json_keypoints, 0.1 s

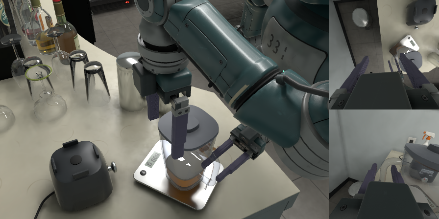R 197 -51 161, 96 25 -13, 26 -96 6, 36. L 344 -7 408, 0 0 -100, 0 -100 0, 80. Camera 495 315 797, -31 -65 -69, -91 42 0
{"right": {"points": [81.5, -81.5, 176.3, 189.3, -24.3, 159.4, 203.9, -78.0, 162.7]}, "left": {"points": [343.6, -7.3, 528.0, 343.6, -57.3, 408.0, 343.6, 42.7, 408.0]}}

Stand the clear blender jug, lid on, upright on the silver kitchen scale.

{"right": {"points": [81.1, -81.8, 176.1, 188.9, -24.6, 159.5, 203.5, -78.2, 162.9]}, "left": {"points": [343.4, -7.2, 528.2, 343.4, -57.2, 408.2, 343.4, 42.8, 408.2]}}
